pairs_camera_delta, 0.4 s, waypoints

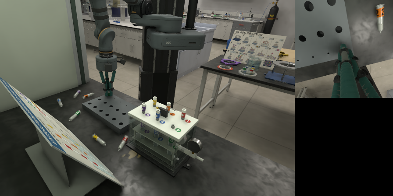R -205 -25 943, -5 88 48, -98 -14 15, 11. Camera 485, 5 -88 -48

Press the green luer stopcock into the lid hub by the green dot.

position x=+1 y=-31 z=-17 rotation rx=+0.0 ry=-0.1 rz=+0.0 grip=-11
